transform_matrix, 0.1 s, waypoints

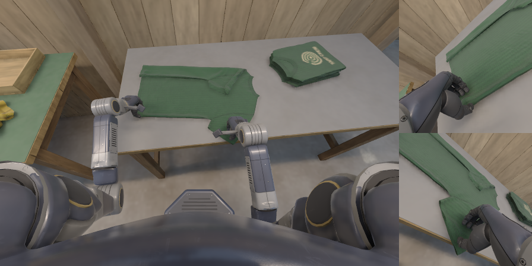R 416 -141 22, 1 1 -100, 100 2 1, 30, tips 15 24 124, 21 69 125, 4 69 125, -12 70 122, -28 72 109. L 538 300 16, 7 0 -100, -100 4 -7, 27, tips 15 -26 124, 21 -69 126, 4 -68 125, -12 -69 122, -28 -71 109. Base. Head 0 62. Camera 96 0 629, 47 0 -88, 0 -100 0
right matrix: -0.022 1.000 0.007 0.416 1.000 0.022 0.008 -0.141 0.008 0.007 -1.000 0.022; gripper: 0.030; thumb: 0.015 0.024 0.124; index: 0.021 0.069 0.125; middle: 0.004 0.069 0.125; ring: -0.012 0.070 0.122; little: -0.028 0.072 0.109
left matrix: -0.037 -0.997 0.065 0.538 -0.999 0.037 -0.004 0.300 0.002 -0.065 -0.998 0.016; gripper: 0.027; thumb: 0.015 -0.026 0.124; index: 0.021 -0.069 0.126; middle: 0.004 -0.068 0.125; ring: -0.012 -0.069 0.122; little: -0.028 -0.071 0.109
base: 0.000 0.000 0.000
head: 0.001 1.082

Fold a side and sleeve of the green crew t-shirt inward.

right matrix: -0.027 1.000 0.015 0.416 1.000 0.027 0.005 -0.141 0.005 0.015 -1.000 0.018
left matrix: -0.038 -0.997 0.064 0.538 -0.999 0.037 -0.004 0.301 0.002 -0.064 -0.998 0.013; gripper: 0.029; thumb: 0.015 -0.024 0.125
base: 0.000 0.001 -0.001
head: 0.001 1.067
